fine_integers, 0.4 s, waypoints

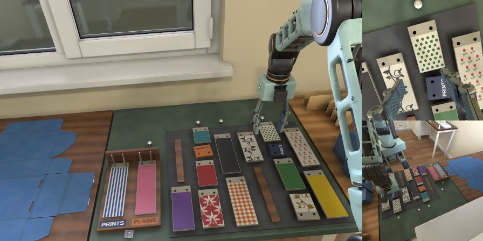R 557 -229 82, 0 1 -100, -34 -94 -1, 68. Camera -15 299 703, 73 -28 -62, -40 -91 -5
55708,-22914,8153,-30843,5323,49,6795

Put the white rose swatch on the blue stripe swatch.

54172,-33232,5680,-30862,5469,-70,6795
